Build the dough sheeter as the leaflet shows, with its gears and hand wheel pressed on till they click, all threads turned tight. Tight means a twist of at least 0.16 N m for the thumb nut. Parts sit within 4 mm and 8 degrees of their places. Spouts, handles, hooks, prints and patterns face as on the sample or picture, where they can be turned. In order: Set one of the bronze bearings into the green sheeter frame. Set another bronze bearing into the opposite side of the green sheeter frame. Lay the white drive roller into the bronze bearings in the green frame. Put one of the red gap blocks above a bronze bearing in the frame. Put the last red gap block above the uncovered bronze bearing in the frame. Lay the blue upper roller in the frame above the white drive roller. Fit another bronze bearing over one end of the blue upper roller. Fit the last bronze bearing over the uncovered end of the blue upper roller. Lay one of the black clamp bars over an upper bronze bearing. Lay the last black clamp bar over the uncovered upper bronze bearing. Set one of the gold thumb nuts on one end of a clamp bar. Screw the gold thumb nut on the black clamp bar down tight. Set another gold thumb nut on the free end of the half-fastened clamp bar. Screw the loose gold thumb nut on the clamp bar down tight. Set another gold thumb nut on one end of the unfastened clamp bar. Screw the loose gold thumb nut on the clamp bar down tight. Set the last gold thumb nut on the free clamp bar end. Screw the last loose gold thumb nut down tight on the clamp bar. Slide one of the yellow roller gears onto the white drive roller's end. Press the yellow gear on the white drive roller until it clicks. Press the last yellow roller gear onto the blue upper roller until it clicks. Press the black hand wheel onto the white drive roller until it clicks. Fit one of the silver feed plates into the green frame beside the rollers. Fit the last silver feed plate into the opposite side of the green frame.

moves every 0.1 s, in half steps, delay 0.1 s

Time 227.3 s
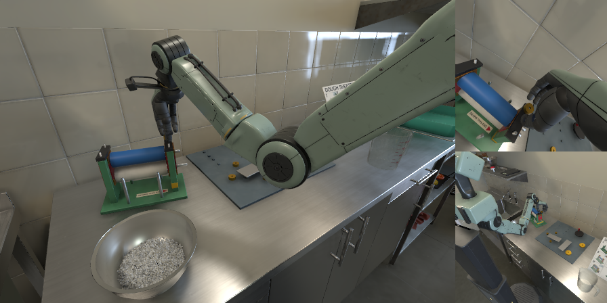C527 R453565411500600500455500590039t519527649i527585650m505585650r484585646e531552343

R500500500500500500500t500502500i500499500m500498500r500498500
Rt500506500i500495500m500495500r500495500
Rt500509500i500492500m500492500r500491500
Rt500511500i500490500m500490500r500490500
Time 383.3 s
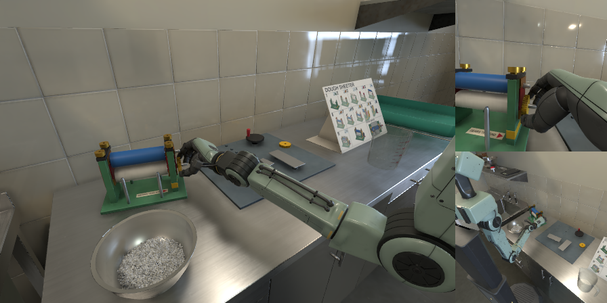C527 R464591406431566529489451586039t520526649i528590650m505579648r484581646e577576311

Rt502526493i499480495m500499500
Rt502527492i498479495
hold
Rt502528492
Rt502529492i499479495
R503498502i499478495m500499500
R496498499
R493498500
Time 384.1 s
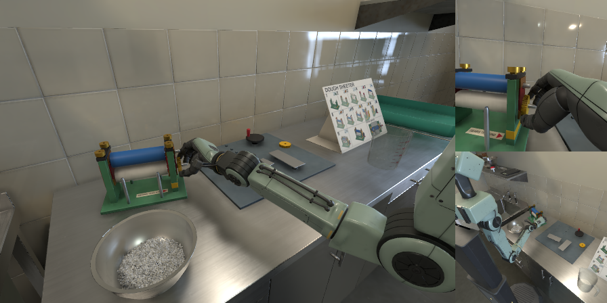C527 R464591406431566529489451586039t520526648i528589650m505579648r484581646e577576311

R493498500
R496498502
R500500503t505527493i500479496m500501500
R502500504t502514497i500490498
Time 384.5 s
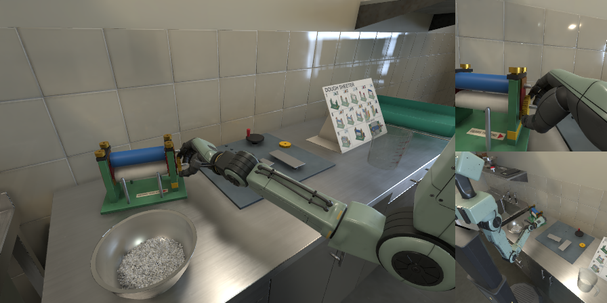C527 R464591406431566529489451587038t518526648i527589650m505578648r484581646e577576311

Rt499500500i499500500m500499500
R500498503t499500500i499500500m500501500r500501500
Rt499500500i500501500
Rt500501500i500501500m500502500r500502500
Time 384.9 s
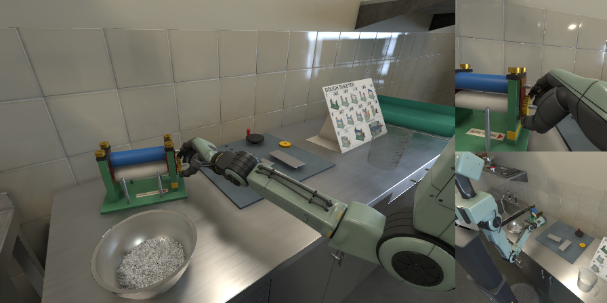C527 R464591406431566529489451586041t518524649i527590650m505578648r484581646e577576311

Rt500500499i500501500m500502500r500502500
Rt500496499i500505500m500505500r500506500
Rt501493500i500507500m500512502r500512500
Rt501493500m500512501r500511500
Rt501497500i500502499m500509501
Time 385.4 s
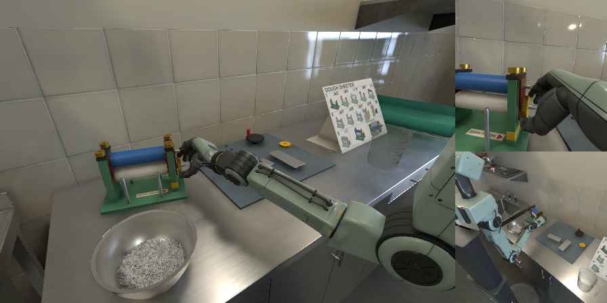C527 R464591406431566529489451586054t519519648i527596650m505588649r484591646e577576311

Ri500499499
Ri500498500m500502501
Rt500501501i500498501
Ri500498500
Ri500499500
hold
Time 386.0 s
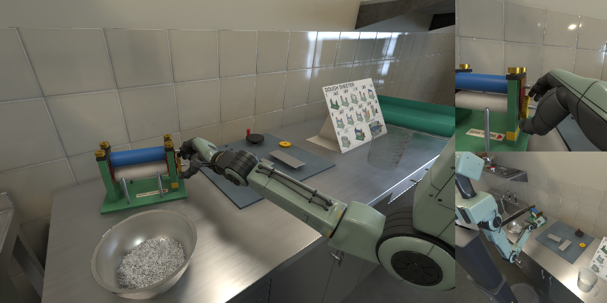C527 R464591406431566529489451586058t519518649i527595650m505595650r484595646e577576311

hold
R507494497
R516486494
R530472489
R541466490501502498500t500498500i500501500m500502500r500502500
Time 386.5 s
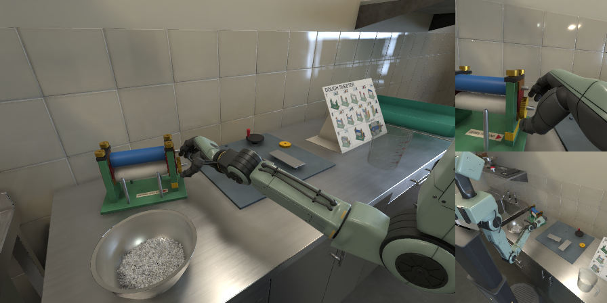C527 R466589405431566529489451586058t519518649i527595650m505595650r484595646e578576311

R547478523499508492500t500497500i500502500m500503500r500503500
R547500565496512485500
R547516594495516479500m500501500
R550526603493518478500
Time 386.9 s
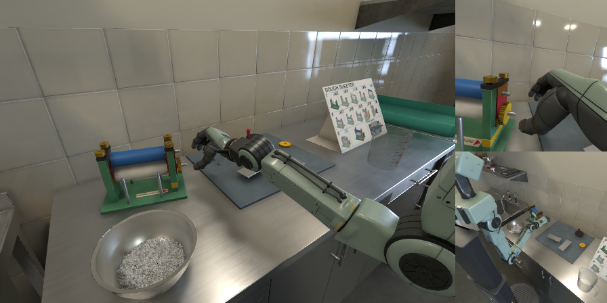C527 R477586414438572532491453588062t519515649i527597650m505597650r484598646e580576310

R556522605492518477500
R564520601492518477500
R570516598492518477500
R575516595489516478500
